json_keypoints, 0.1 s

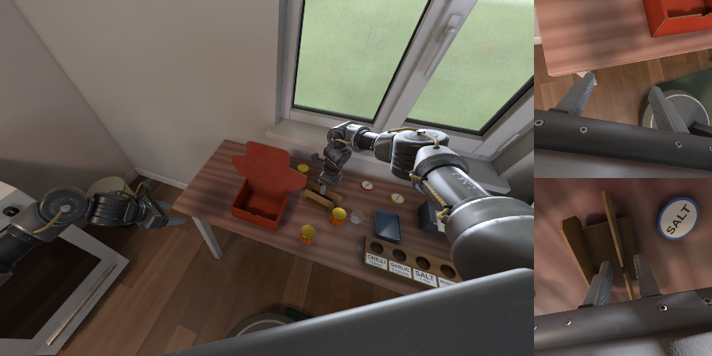R 599 -362 60, -1 0 -100, 69 -73 0, 30. L 532 226 156, 33 -48 -82, -82 -57 0, 74. Base. Camera 127 -14 763, 63 -12 -77, -19 -98 0
{"right": {"points": [599.6, -361.3, 179.8, 581.8, -343.5, 59.8, 616.2, -380.1, 59.8]}, "left": {"points": [492.5, 283.4, 254.2, 493.4, 199.5, 156.4, 570.5, 253.3, 156.1]}, "base": [0.0, 0.0, 0.000]}

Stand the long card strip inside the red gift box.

{"right": {"points": [599.0, -361.4, 171.4, 581.6, -343.6, 51.4, 616.0, -380.2, 51.5]}, "left": {"points": [492.1, 283.3, 254.4, 493.1, 199.4, 156.6, 570.2, 253.2, 156.3]}}
